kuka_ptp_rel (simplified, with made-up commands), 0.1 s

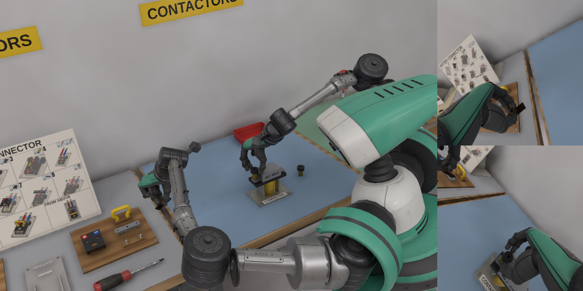R joints 151 40 -117 121 -99 73 -92, 520 -93 122, 0 0 -100, 99 -13 0, 32, tips 15 23 124, 24 70 126, 6 70 126, -10 40 66, -22 39 59. L joints 122 45 -94 88 76 -68 43, 674 180 122, 0 -1 -100, -100 7 0, 8, tips 14 -35 124, 23 -58 125, 6 -57 125, -10 -43 56, -22 -42 51. Torso joints 120. Base. Camera -110 856 896, 54 -67 -51, -81 -58 -9

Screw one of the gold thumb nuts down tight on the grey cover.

R: PTP_REL {A1 -2.00, A2 3.46, A3 1.15, A4 -0.60, A5 3.06, A6 -4.80, A7 -14.13}
R: GRIP(22.2)
R: SET_thumb({thumb_x 0.0, thumb_y 6.0, thumb_z 0.0})
R: SET_index({index_x 0.0, index_y -3.0, index_z 0.0})
R: SET_middle({middle_x 0.0, middle_y -4.0, middle_z 0.0})
L: PTP_REL {A1 0.00, A2 0.04, A3 -0.01, A4 0.10, A5 -0.03, A6 0.00, A7 0.06}
L: GRIP(0.0)
